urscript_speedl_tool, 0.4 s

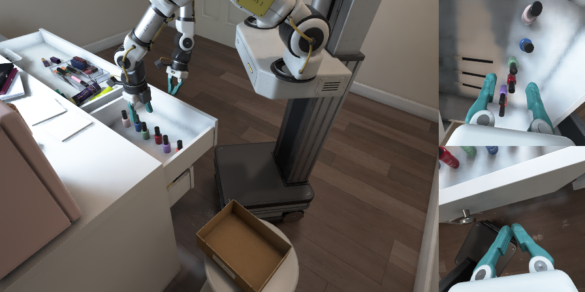R -160 571 870, -25 91 -34, -80 0 60, 0. L -232 525 668, 1 100 0, 57 0 82, 50. Camera 1252, 3 71 71, 100 -4 0

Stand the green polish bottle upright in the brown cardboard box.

speedl(in_tool([0.001, 0.001, -0.001, 0.01, 0.00, -0.01]), a=5) # right
rq_move(255) # right
speedl(in_tool([0.005, 0.002, 0.007, -0.01, 0.00, 0.04]), a=5) # left
rq_move(78) # left
